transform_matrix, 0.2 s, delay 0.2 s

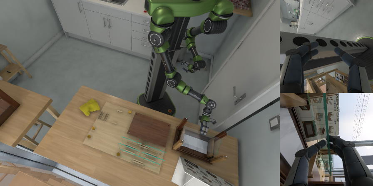R 671 -38 989, 76 -65 -4, 3 -3 100, 0, tips 0 -9 143, 12 7 147, -12 7 146. L -12 189 952, -84 -21 -50, 42 33 -84, 41, tips 0 30 146, 12 -29 146, -12 -29 147. Base. Camera 815 -663 2038, -50 24 -83, 34 94 6
right matrix: 0.647 0.033 0.762 0.671 0.763 -0.031 -0.646 -0.038 0.002 0.999 -0.045 0.989; gripper: 0.000; thumb: 0.000 -0.009 0.143; index: 0.012 0.007 0.147; middle: -0.012 0.007 0.146
left matrix: -0.339 0.424 -0.840 -0.012 0.922 0.327 -0.207 0.189 0.187 -0.845 -0.501 0.952; gripper: 0.041; thumb: 0.000 0.030 0.146; index: 0.012 -0.029 0.146; middle: -0.012 -0.029 0.147
base: 0.000 0.000 0.000

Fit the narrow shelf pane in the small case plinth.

right matrix: 0.647 -0.005 0.762 0.668 0.762 0.006 -0.647 -0.035 -0.002 1.000 0.008 0.956; thumb: 0.000 0.009 0.135; index: 0.012 -0.019 0.131; middle: -0.012 -0.016 0.132
left matrix: -0.339 0.425 -0.840 -0.012 0.922 0.328 -0.206 0.189 0.188 -0.844 -0.503 0.952; middle: -0.012 -0.028 0.146
